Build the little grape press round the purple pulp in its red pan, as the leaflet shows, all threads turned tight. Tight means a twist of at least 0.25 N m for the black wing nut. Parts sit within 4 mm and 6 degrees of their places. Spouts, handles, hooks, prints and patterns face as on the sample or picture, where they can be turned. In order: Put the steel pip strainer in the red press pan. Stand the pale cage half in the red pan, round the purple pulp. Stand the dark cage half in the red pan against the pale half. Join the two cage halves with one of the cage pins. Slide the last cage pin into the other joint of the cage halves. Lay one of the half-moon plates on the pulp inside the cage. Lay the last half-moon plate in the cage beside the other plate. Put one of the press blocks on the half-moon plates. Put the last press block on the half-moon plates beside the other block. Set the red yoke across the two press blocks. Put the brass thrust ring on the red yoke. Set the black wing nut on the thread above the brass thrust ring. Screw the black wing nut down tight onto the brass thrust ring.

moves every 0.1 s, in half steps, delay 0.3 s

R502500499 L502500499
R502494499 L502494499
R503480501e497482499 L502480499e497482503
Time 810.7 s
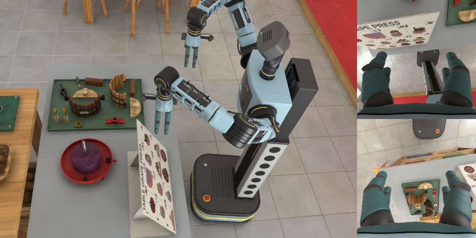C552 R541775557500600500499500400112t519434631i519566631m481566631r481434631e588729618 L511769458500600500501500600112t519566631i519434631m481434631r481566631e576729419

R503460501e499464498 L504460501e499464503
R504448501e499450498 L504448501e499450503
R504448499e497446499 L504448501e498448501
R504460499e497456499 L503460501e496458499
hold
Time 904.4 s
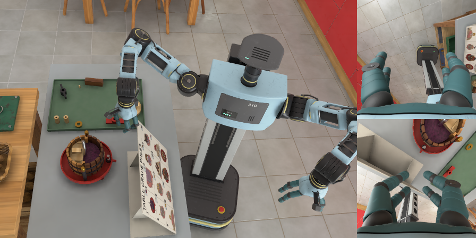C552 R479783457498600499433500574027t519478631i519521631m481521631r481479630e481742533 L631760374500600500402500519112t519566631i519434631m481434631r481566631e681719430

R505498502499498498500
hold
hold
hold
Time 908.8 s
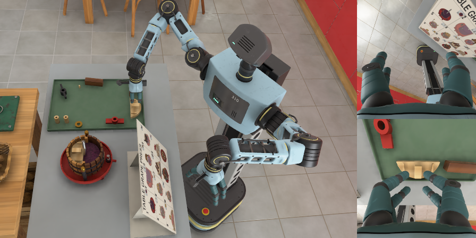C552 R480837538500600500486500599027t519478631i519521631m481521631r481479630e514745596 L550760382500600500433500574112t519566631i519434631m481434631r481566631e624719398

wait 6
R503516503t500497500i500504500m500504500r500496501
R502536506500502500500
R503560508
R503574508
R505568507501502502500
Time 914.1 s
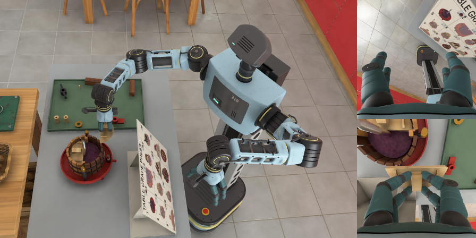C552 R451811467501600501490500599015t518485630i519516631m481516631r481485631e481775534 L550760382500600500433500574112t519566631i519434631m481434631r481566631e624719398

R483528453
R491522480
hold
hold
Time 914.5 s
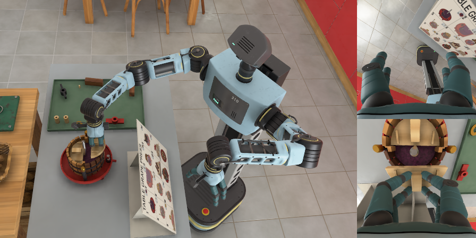C552 R446814452501600501490499599015t518485630i519516631m481516631r481485631e484771517 L550760382500600500433500574112t519566631i519434631m481434631r481566631e624719398

hold
hold
hold
R503498503
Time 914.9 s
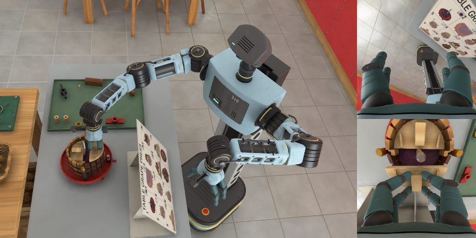C552 R445816451500600500489500599015t518485630i519516631m481516631r481485631e485772516 L550760382500600500433500574112t519566631i519434631m481434631r481566631e624719398

hold
hold
hold
hold
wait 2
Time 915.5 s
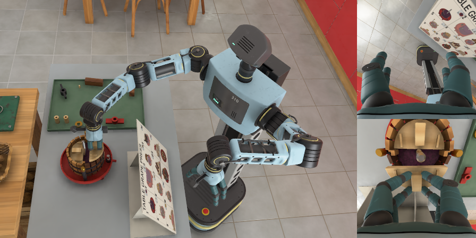C552 R445816451500600500489500599015t518485630i519516631m481516631r481485631e485772516 L550760382500600500433500574112t519566631i519434631m481434631r481566631e624719398

hold
R503498503
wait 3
R489506506500502500500
R477514508500504500500
R474522509
R479528507500504500500
R489534504
R497538503500502500500
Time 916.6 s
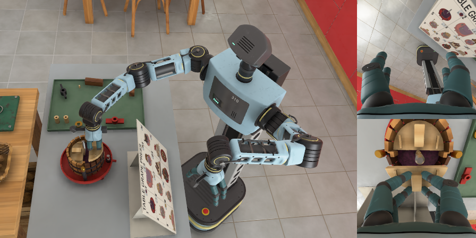C552 R443817451500600500490500600015t518485630i519516631m481516631r481485631e485772516 L550760382500600500433500574112t519566631i519434631m481434631r481566631e624719398

R501540502t500510496i499482492m499480491
R503538503
R503534503
R503530503
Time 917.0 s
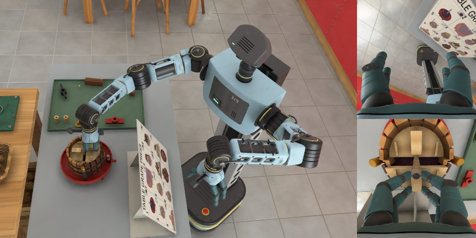C552 R440822452500600500492500600015t518485630i519516631m481516631r481485631e486773514 L550760382500600500433500574112t519566631i519434631m481434631r481566631e624719398

R503520503
hold
hold
hold
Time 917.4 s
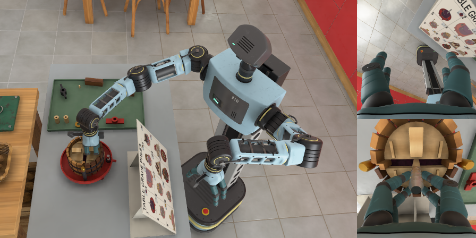C552 R440829452500600500492500600016t518484630i519516631m481516631r481485631e486776514 L550760382500600500433500574112t519566631i519434631m481434631r481566631e624719398

Rt500505498i500491497m500490496r500510496
Rt500501500i500501500m500501500r500501500
Rt500498500i500502500m500502500r500498500
Rt500496500i500504500m500504500r500496500
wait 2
Rr500497500
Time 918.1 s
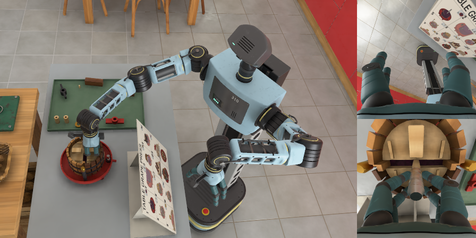C552 R441829452500600500492500600020t518483630i519518631m481519631r481483631e486776514 L550760382500600500433500574112t519566631i519434631m481434631r481566631e624719398

hold
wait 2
R501480502
R502460506500498500500
R507434521500492500500
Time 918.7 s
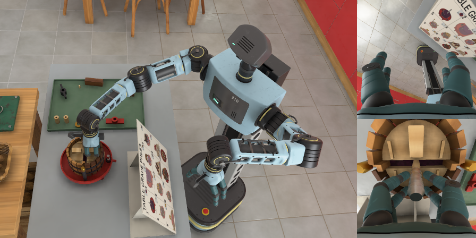C552 R440829452500600500492500600025t518480630i519521631m481521631r481479631e486776514 L550760382500600500433500574112t519566631i519434631m481434631r481566631e624719398

R514422546498484501500t500499501
R521434584496470499500
R529458617495458498500i500501500m500501500
R536484642495450498500
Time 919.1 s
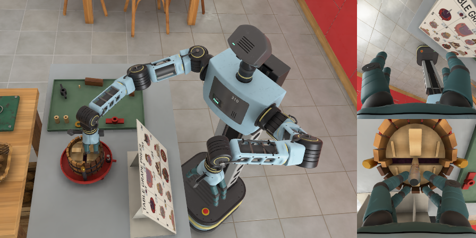C552 R441821454500600500489500599025t518480630i519521631m481521631r481478631e484774518 L550760382500600500433500574112t519566631i519434631m481434631r481566631e624719398

R539500652497446497500
R540510654497446497500
R541516651498444494500
R541518651496444495500
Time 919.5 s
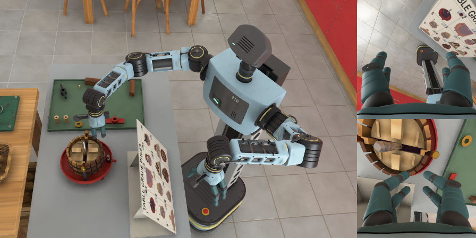C552 R445816471500600497469503595027t518479631i519521631m481521631r481478631e481775535 L550760382500600500433500574112t519566631i519434631m481434631r481566631e624719398

R541520651498444494500
R541520651498444494500
R541520651498444494500
R540518649497444492500
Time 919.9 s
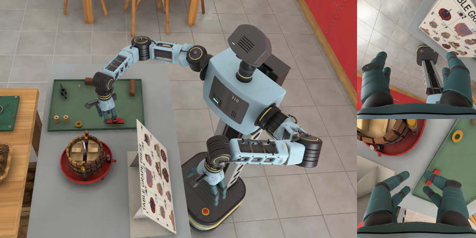C552 R452819497503600495439506579027t518479631i519522631m481522631r481478631e487772567 L550760382500600500433500574112t519566631i519434631m481434631r481566631e624719398

R540518649497444492500
R539518650497446492500
R539518650498446494500
R539520650498446494500
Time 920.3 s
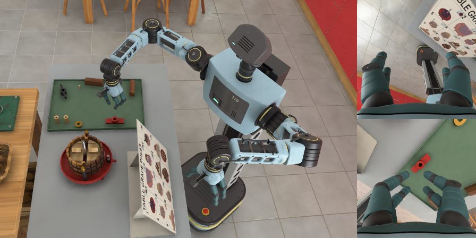C552 R458823521507600495418509557027t518479631i519522631m481522631r481478631e499761586 L550760382500600500433500574112t519566631i519434631m481434631r481566631e624719398

R540520649498444494500
R540524647500444494500
R538530643500446494500
R534540632500452494500
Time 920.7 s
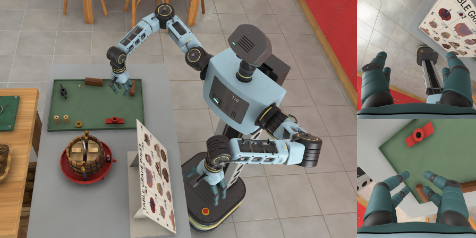C552 R464826541511599496406511533027t518479631i519522631m481522631r481478631e509750594 L550760382500600500433500574112t519566631i519434631m481434631r481566631e624719398

R530546615501458496500
R523546581501470497500
R514542552502480499500
R509528524502490499500
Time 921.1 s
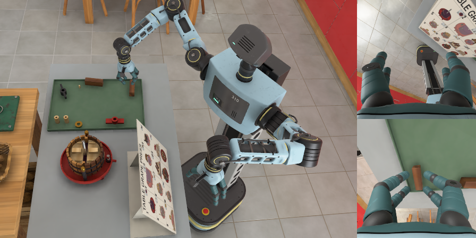C552 R470831564515599498401515505027t518479631i519522631m481522631r481478631e520742598 L550760382500600500433500574112t519566631i519434631m481434631r481566631e624719398

hold
hold
hold
hold
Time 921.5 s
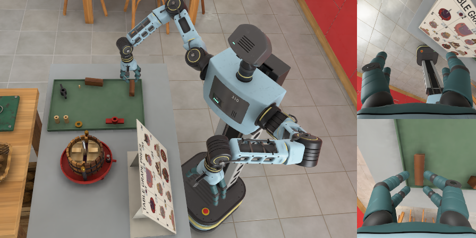C552 R472838572516599501401516494027t518479631i519522631m481522631r481478631e522742598 L550760382500600500433500574112t519566631i519434631m481434631r481566631e624719398

hold
hold
R501498497
hold
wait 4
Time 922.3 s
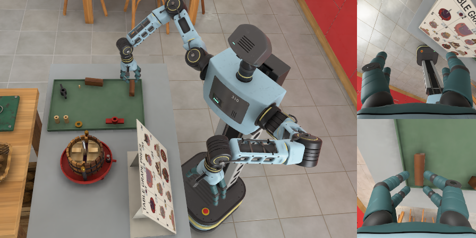C552 R472838572516599501401516494027t518479631i519522631m481522631r481478631e522742598 L550760382500600500433500574112t519566631i519434631m481434631r481566631e624719398

hold
R504516501t500492500i500507500m500507500r500493500
R504536501
R504560501
R504572501i500503500m500503500e471534496
R504568499e473532495
R504552499
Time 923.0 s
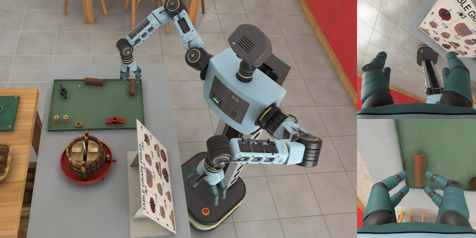C552 R472841572516599501401516494039t518472631i519527631m481527631r481473631e520743598 L550760382500600500433500574112t519566631i519434631m481434631r481566631e624719398

R504532501
R504514501
hold
hold
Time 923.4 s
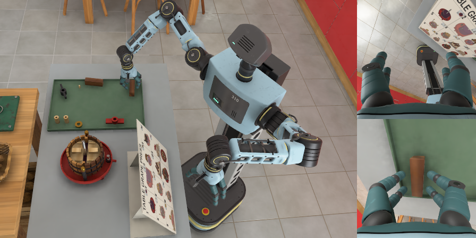C552 R472851572516599501401516494042t518471631i519528631m481529631r481472631e516747597 L550760382500600500433500574112t519566631i519434631m481434631r481566631e624719398

hold
Rt500505500i500495500m500495500r500506500
hold
Rt500505500i500495500m500495500
Rt500505500i500495500m500495500r500506500
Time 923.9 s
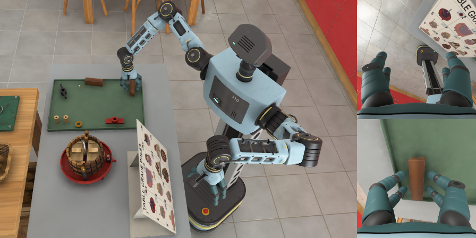C552 R472853572516599501401516494041t518471631i519528631m481529631r481472631e515748597 L550760382500600500433500574112t519566631i519434631m481434631r481566631e624719398

Rt500505500i500495500m500495500r500506500
Rt500505500i500495500m500495500r500506500
Rt500505500i500498500m500499500r500501500
Rt500505498i500493498m500493498r500508497
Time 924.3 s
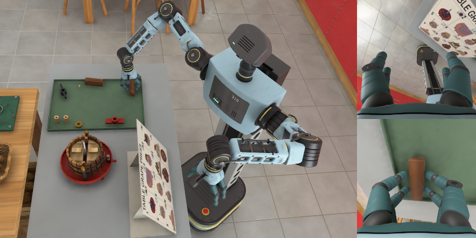C552 R472853572516599501401516494029t518478631i519523631m481523631r481478631e515748597 L550760382500600500433500574112t519566631i519434631m481434631r481566631e624719398

Rt500509496i500486495m500485495r500515494
Rt500512495i500479492m500478492r500521492
Rm500479492
hold
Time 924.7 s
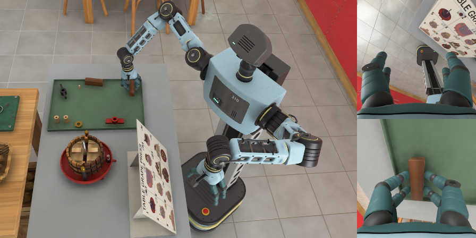C552 R472853572516599501401516494025t518481631i519521631m481522631r481481631e516748597 L550760382500600500433500574112t519566631i519434631m481434631r481566631e624719398

hold
R502484499
R502468495500502500500
R500444477500510500500
R500426451500518500500
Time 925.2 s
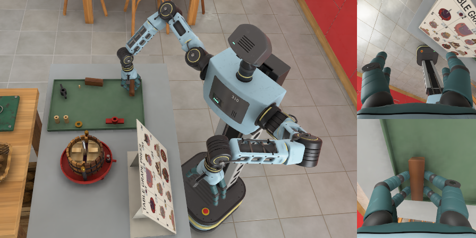C552 R472852572516599501401516494023t518481630i519520631m481521631r481482631e516748597 L550760382500600500433500574112t519566631i519434631m481434631r481566631e624719398

R498420416500530500500
R496426389500540500500
R495438368500548500500
R493448360500550500500
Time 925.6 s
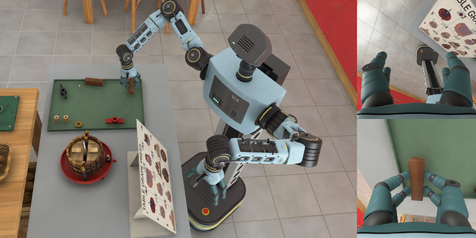C552 R472843566516599500401516502023t518481630i519520631m481521631r481482631e518745598 L550760382500600500433500574112t519566631i519434631m481434631r481566631e624719398

R491454355498552501500
R486458354498554501500
R482458355498554501500
R476458356498556501500
